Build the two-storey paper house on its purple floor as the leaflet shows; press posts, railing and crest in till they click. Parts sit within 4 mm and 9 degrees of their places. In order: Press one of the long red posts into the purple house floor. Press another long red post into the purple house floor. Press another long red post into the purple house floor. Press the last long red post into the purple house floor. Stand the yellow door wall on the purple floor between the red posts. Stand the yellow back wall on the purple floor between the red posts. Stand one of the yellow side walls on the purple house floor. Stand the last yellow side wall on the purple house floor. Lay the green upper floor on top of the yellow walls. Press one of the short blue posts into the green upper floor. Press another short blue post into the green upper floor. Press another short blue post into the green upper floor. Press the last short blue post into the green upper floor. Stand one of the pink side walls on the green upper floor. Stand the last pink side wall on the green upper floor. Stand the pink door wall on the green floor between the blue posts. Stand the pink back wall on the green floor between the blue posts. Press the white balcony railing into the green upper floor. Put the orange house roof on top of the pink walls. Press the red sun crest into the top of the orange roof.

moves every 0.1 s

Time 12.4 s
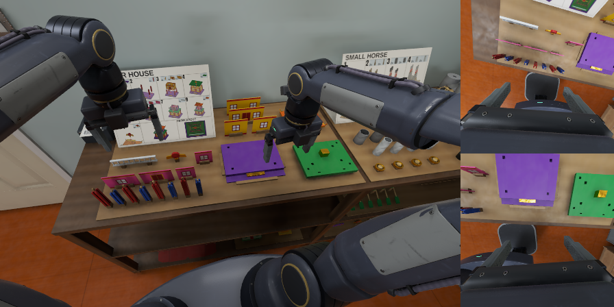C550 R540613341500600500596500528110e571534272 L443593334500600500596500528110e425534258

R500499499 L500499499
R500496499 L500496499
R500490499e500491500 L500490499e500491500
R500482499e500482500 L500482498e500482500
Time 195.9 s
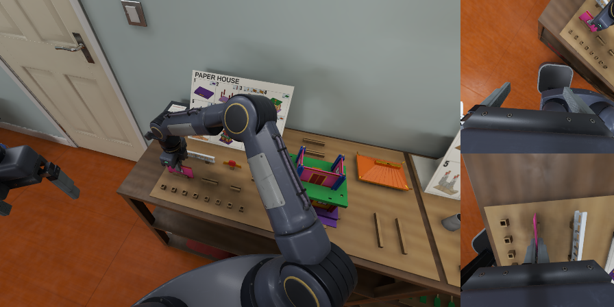C550 R451667367500600500529500596002e511571332 L409593295500600500596500529110e419536217

hold
R500498499
R500491499
R501480499
R502467500
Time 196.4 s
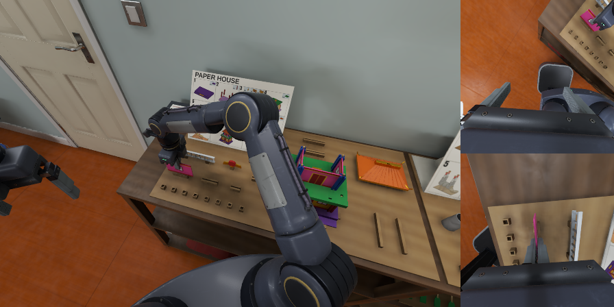C550 R451662366500600500529500596002e512570331 L409593295500600500596500529110e419536217

R505457499
R517454498
R531457497
R541464496
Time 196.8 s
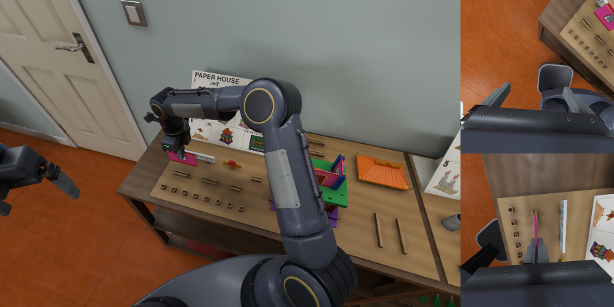C550 R459644366499600500529500596002e520560327 L409593295500600500596500529110e419536217

R546467495
R549470495
R550473495
R551474495
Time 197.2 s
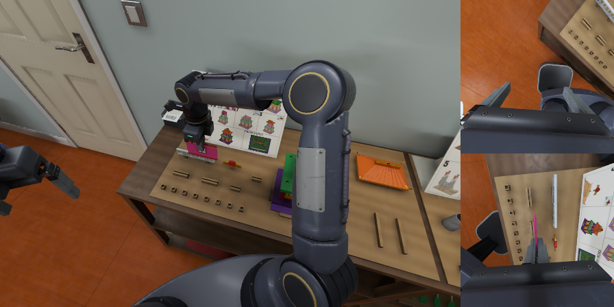C550 R479632364499600500529500596002e537549320 L409593295500600500596500529110e419536217

R551476495
R551477495
R552478495
R553479495
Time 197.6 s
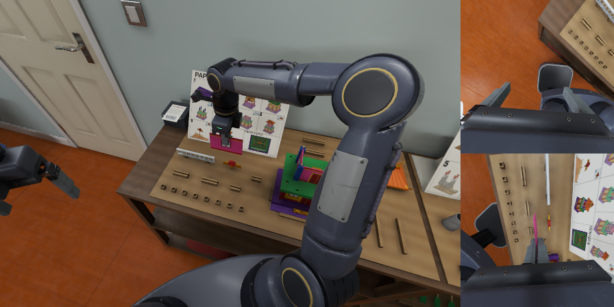C550 R500623362499600500529500596002e551542310 L409593295500600500596500529110e419536217

R553480494
R553481494
R552481495
R554482495
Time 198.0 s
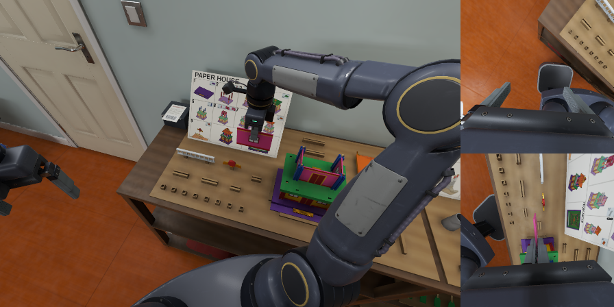C550 R522615360499600500529500596002e563537298 L409593295500600500596500529110e418536218

R554483495
R554484494
R554485494
R554487494
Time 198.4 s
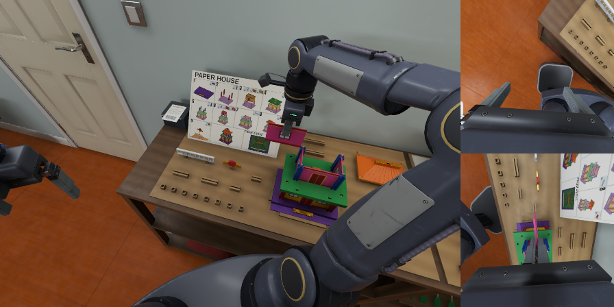C550 R544609358499600500529500596002e568535286 L409593295500600500596500529110e418536218

R554489495
R556491495
R554495494
R548503494
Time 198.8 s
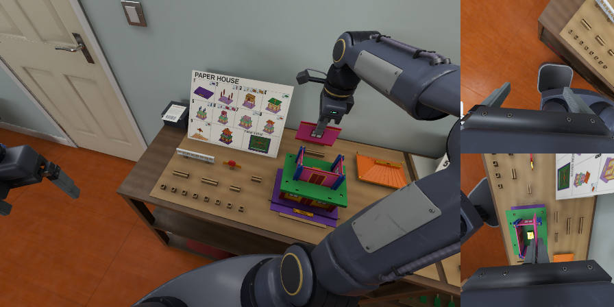C550 R567606356499600500529500596002e570534279 L409593295500600500596500529110e418536218

R538510496
R522514498
R509515498
R501509499
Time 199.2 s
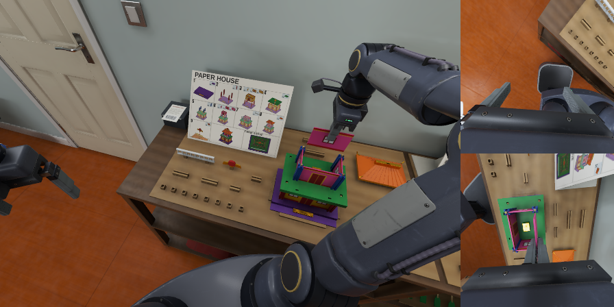C550 R575612356499600500529500596002e570535280 L409593295500600500596500529110e418536218

hold
hold
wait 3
R499500499
hold
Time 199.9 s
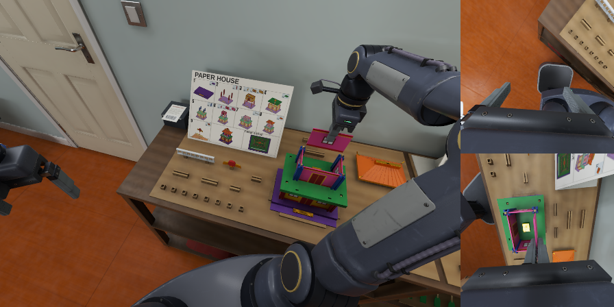C550 R575613356500600500529500596002e570535280 L409593295500600500596500529110e418536218

R499499499
hold
hold
R500502498
R500504498
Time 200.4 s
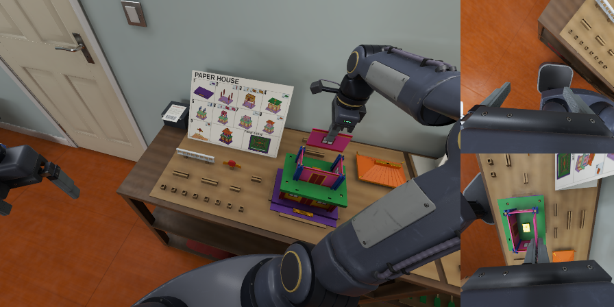C550 R574613355500600500529500596002e570535280 L409593295500600500596500529110e418536218

R501507498
R500510499
R500511499
R500511499
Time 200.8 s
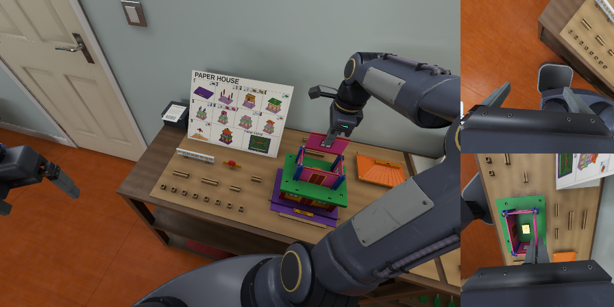C550 R574617355500600500529500596002e571535281 L409593295500600500596500529110e418536218

R500513499
R500517499
R501526499
R501532499
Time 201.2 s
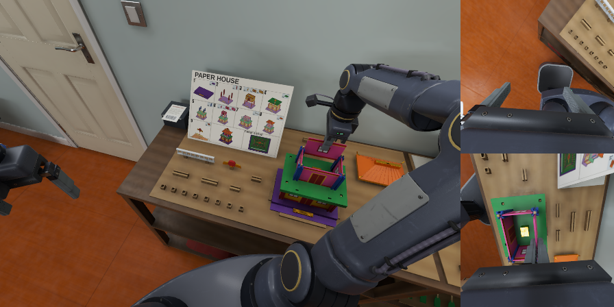C550 R575624355500600500529500596002e571535283 L409593295500600500596500529110e418536218

R500530499
R499520499
R500512498
R500507499
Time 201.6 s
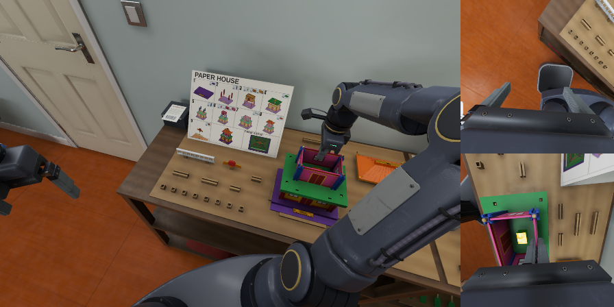C550 R575634355500600500529500596002e571537287 L409593295500600500596500529110e418536218

R500503499
hold
hold
R500500499500500500526
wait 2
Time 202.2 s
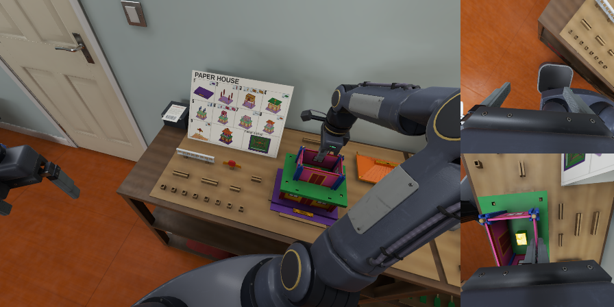C550 R575635355500600500529500596002e571537288 L409593295500600500596500529110e418536218

hold
hold
R500499499
hold
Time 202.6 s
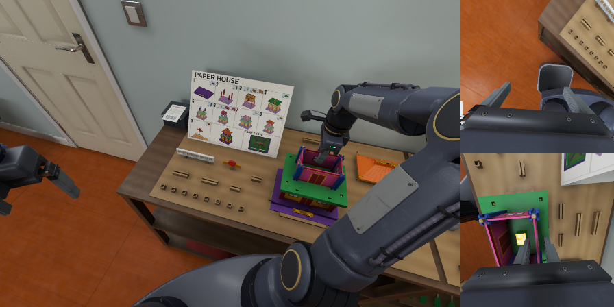C550 R575635355500600500529500596028e571537288 L409593295500600500596500529110e418536218

hold
R500494499
R500486499
R500474499
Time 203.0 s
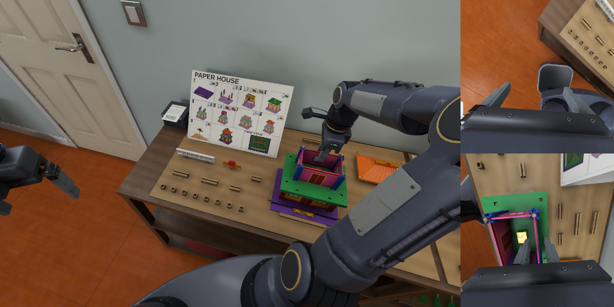C550 R575632355500600500529500596028e571536287 L409593295500600500596500529110e418536218

R500462499
R490462502
R473474507
R459491511
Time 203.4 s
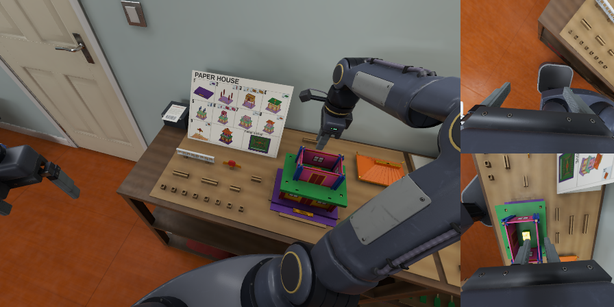C550 R567619357500600500529500596028e570535283 L409593295500600500596500529110e418536218

R451502513
R448510513
R449513513
R450515513
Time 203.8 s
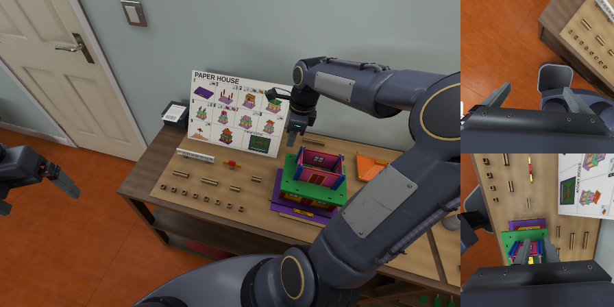C550 R546623363500600500529500596028e568537292 L409593295500600500596500529110e418536218

R450515513
R451516513e488510531
R450517513
R452518512
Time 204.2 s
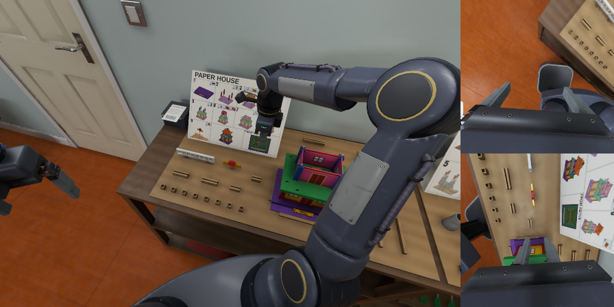C550 R526630369500600500529500596028e563541305 L409593295500600500596500529110e418536218

R450518512
R450519513
R451519513
R452520512
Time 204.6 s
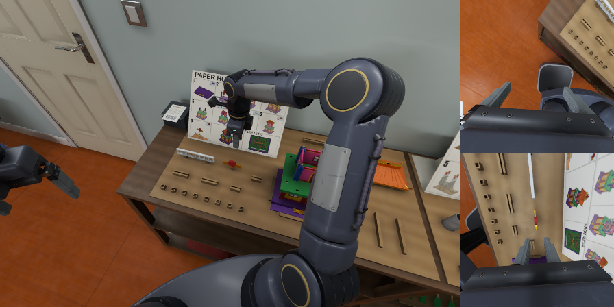C550 R505639375500600499529501596028e551547318 L409593295500600500596500529110e419536217

R453520512
R452522512
R453522512
R452523512
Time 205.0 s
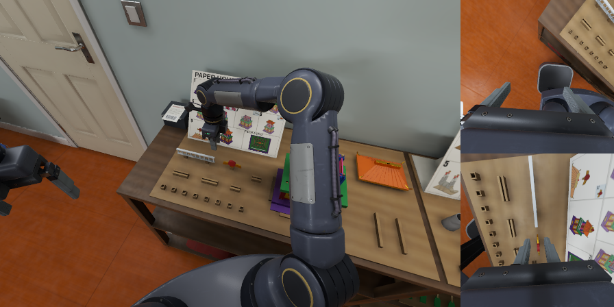C550 R485648380500600499529501596028e537556328 L409593295500600500596500529110e419536217

R454523513
R458524512
R464524510
R472521507
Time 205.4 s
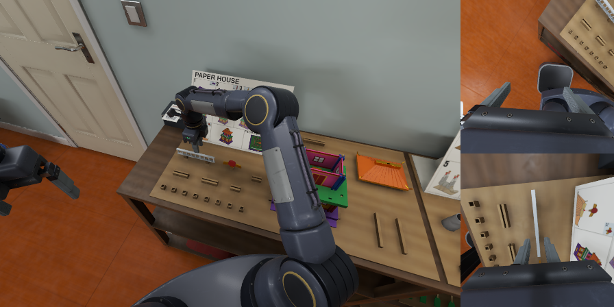C550 R468658385500600499529501596028e522569335 L409593295500600500596500529110e419536217

R484516504
R493510502
hold
R500500500
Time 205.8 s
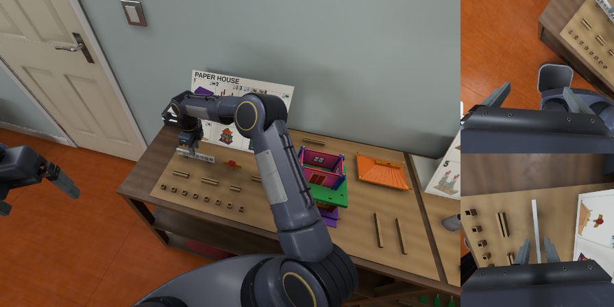C550 R464662386500600500529500596028e517574336 L409593295500600500596500529110e419536217

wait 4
R502499500
hold
hold
R501499499
hold
R501500499
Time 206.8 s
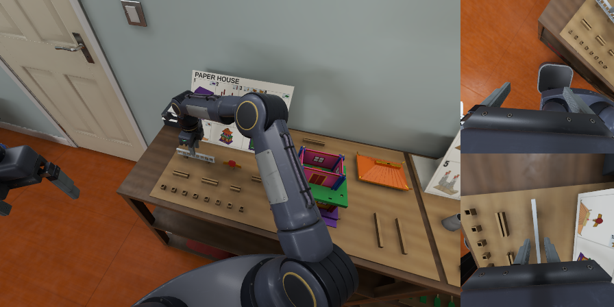C550 R465662386500600500529500596028e518573336 L409593295500600500596500529110e419536217

R501506499
R501512499
R501519499
R500522498
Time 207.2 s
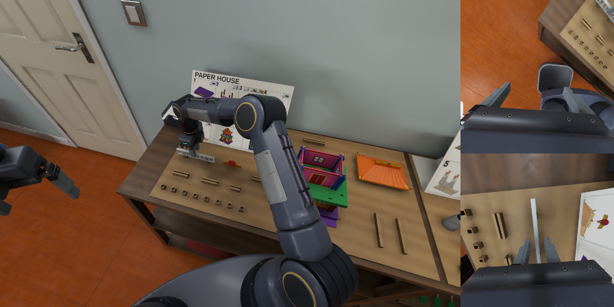C550 R465667386500600500529500596028e517576337 L409593295500600500596500529110e419536217

R500519499
R501513499
R501506500
hold
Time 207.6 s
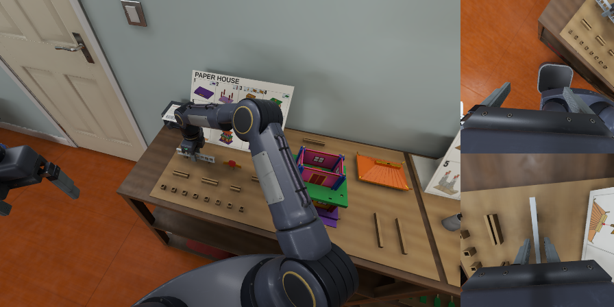C550 R465673386500600500529500596028e516579338 L409593295500600500596500529110e419536217

hold
hold
R501499499500500500472
hold
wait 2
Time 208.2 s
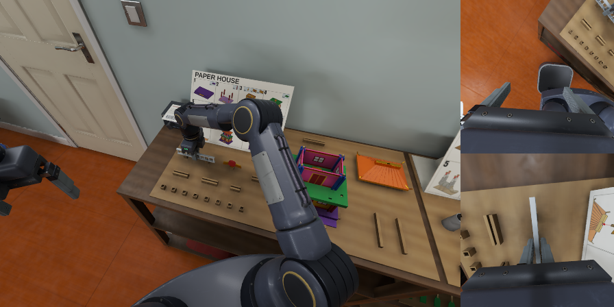C550 R465673386500600500529500596008e516579338 L409593295500600500596500529110e419536217

hold
hold
R500494499
R500486499
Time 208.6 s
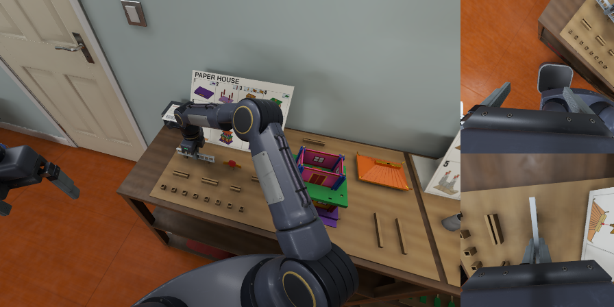C550 R465672386500600500529500596007e516578338 L409593295500600500596500529110e419536217

R501474499
R501462499
R506454496
R514452492
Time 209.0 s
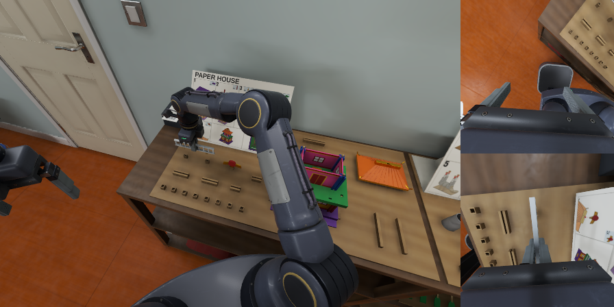C550 R466656385500600500529500596007e519571335 L409593295500600500596500529110e419536217

R524455486
R531460482
R537465479
R540468478
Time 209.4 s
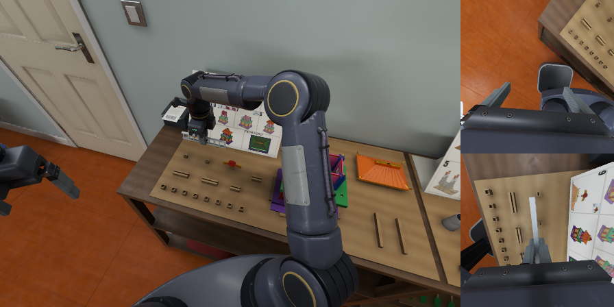C550 R477641378499600500529500596007e531556327 L409593295500600500596500529110e419536217

R542471477
R542474476
R544476475
R545478474
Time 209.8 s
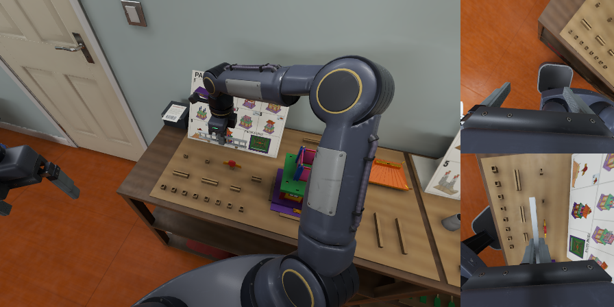C550 R496629368499600500529500596007e546545316 L409593295500600500596500529110e419536217

R545480474
R545481474
R545483474
R546484473
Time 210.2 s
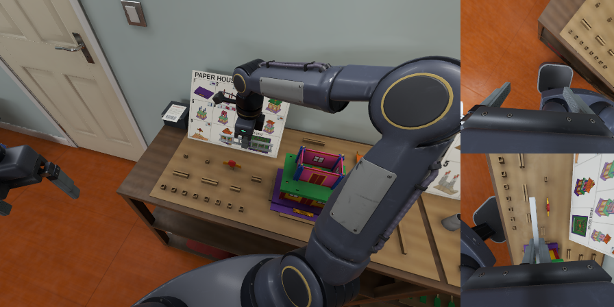C550 R515622357499600500529500596007e559538300 L409593295500600500596500529110e419536218

R546485473
R547487473
R547489474
R547491473
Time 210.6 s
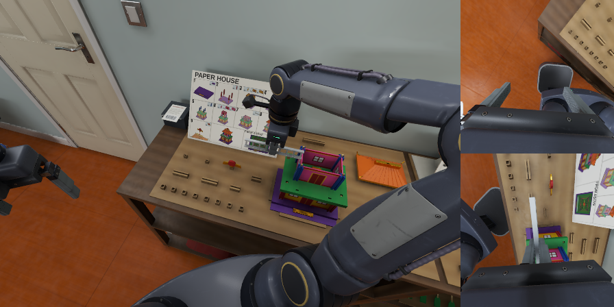C550 R534617346499600500529500596007e568534282 L409593295500600500596500529110e418536218

R547493472
R547496472
R547500473
R547505474
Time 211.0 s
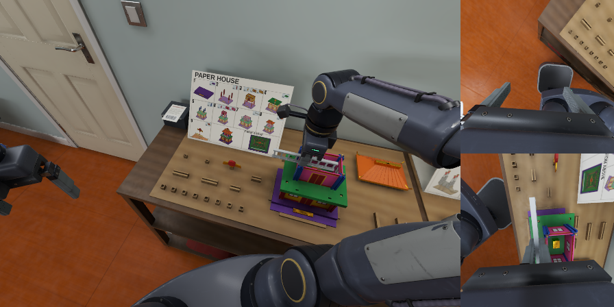C550 R554616335499600500529500596007e572534264 L409593295500600500596500529110e418536218

R543515476
R535529480
R522538487
R510540494
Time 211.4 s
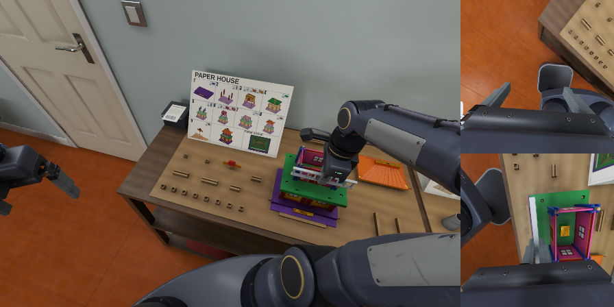C550 R566628328499600500529501596007e571534258 L409593295500600500596500529110e418536218

R502535498
R500525499
R500514500
hold
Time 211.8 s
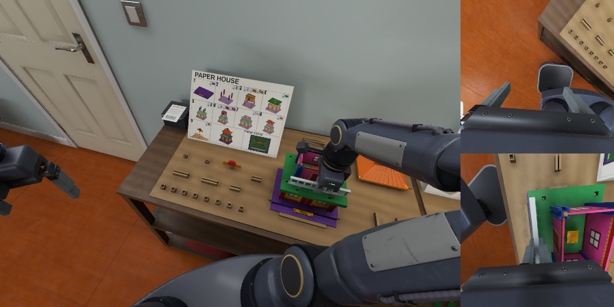C550 R566638328500600500529500596007e570533264 L409593295500600500596500529110e418536218

hold
hold
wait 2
R499500500
hold
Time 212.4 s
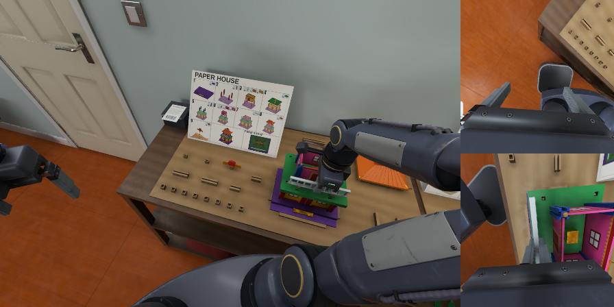C550 R566638328500600500529500596007e570533265 L409593295500600500596500529110e418536218

R499500499
hold
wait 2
R500501499
R501502499
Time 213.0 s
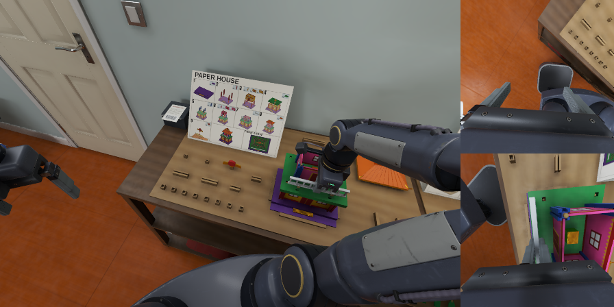C550 R566638328500600500529500596007e570533265 L409593295500600500596500529110e418536218

R501504499
R500504499
R500505499
R500504499
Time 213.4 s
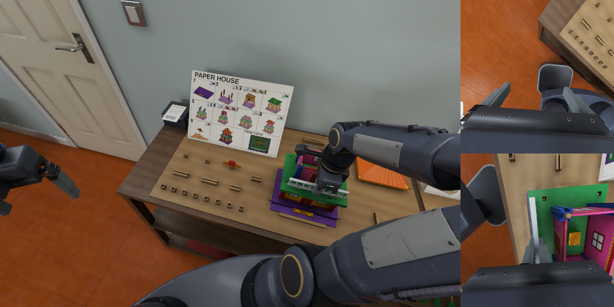C550 R566640328500600500529500596007e570533266 L409593295500600500596500529110e418536218

R500504499
R500504500
R500505500
R500505500
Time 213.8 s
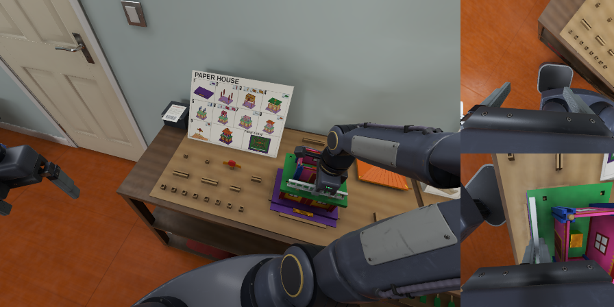C550 R566642328500600500529500596007e570533268 L409593295500600500596500529110e418536218

R500504499
R500499499
hold
hold
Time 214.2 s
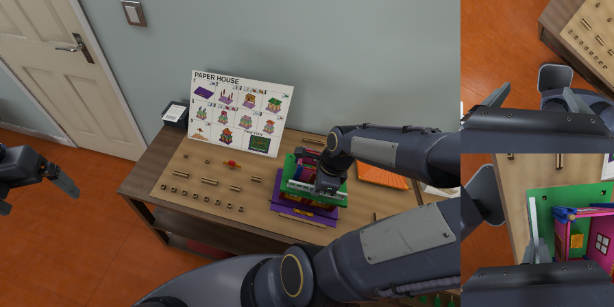C550 R566643327500600500529500596007e570533268 L409593295500600500596500529110e418536218

hold
hold
hold
R500495499
R500490499
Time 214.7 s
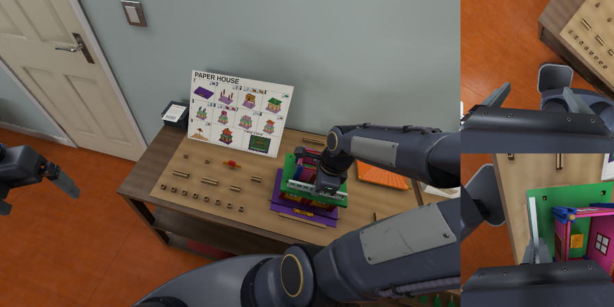C550 R566642327500600500529500596007e570533267 L409593295500600500596500529110e418536218

R500488500
R500490500
hold
R500498499
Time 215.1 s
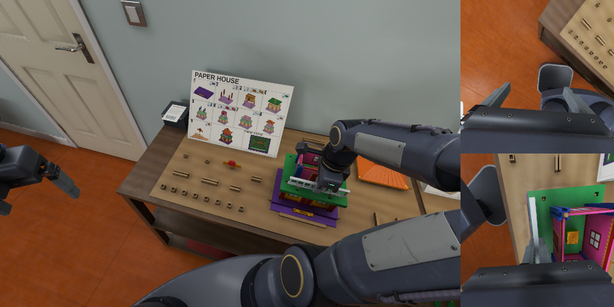C550 R566638328500600500529500596007e570533265 L409593295500600500596500529110e418536218

hold
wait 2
R501501499
R501503499
R500504499
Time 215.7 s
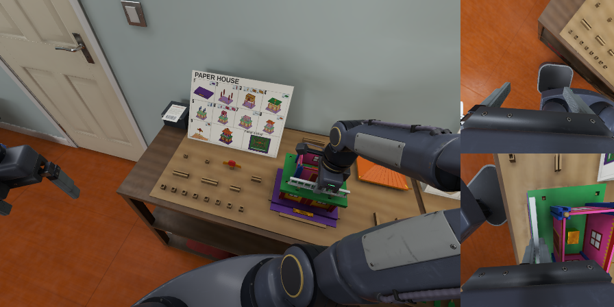C550 R566639327500600500529500596007e570533265 L409593295500600500596500529110e418536218

R500505500
R500505500
R500505499
R500504499
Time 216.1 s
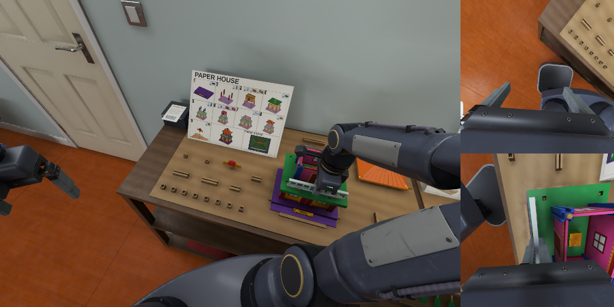C550 R566641327500600500529500596007e570533267 L409593295500600500596500529110e418536218

R500504499
R500504500
R500505500
R501505499
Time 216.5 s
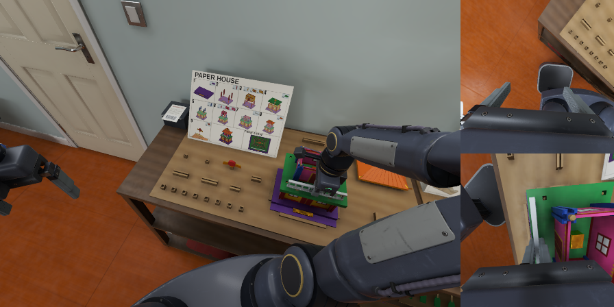C550 R566643328500600500529500596007e570533268 L409593295500600500596500529110e418536218

R501505499
hold
hold
hold
R500501499
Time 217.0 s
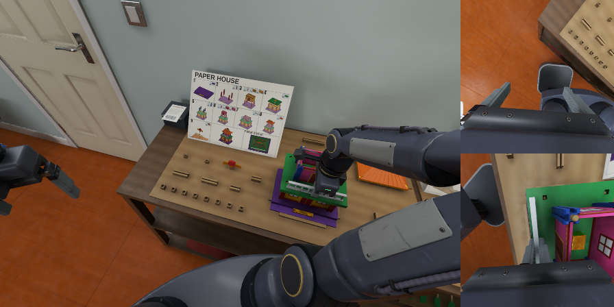C550 R566644327500600500529500596007e570533269 L409593295500600500596500529110e418536218

R500503499
R500504500
R500505500
R500506499
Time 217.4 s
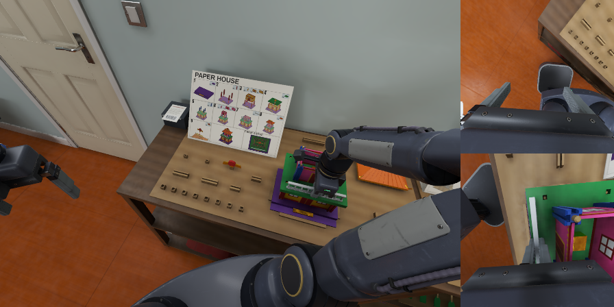C550 R566645328500600500529500596007e570533271 L409593295500600500596500529110e418536218

R500508499
R500510499
R501500500500500500500
hold
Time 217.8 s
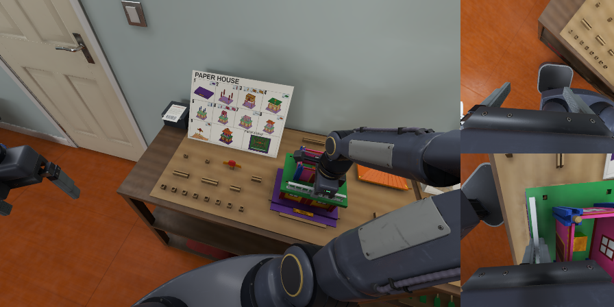C550 R567645328500600501529499596007e570533270 L409593295500600500596500529110e418536218

R500500500
hold
hold
hold
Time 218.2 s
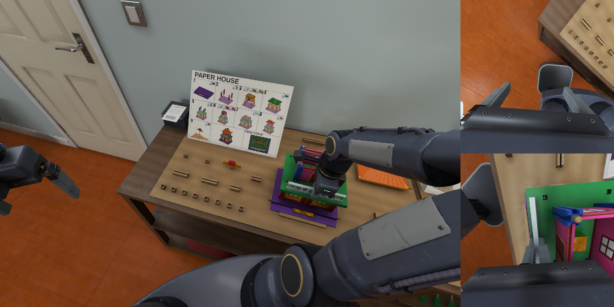C550 R566645328500600501529499596007e570533270 L409593295500600500596500529110e418536218

R500500500500500500519
R500500499499500500500
hold
hold
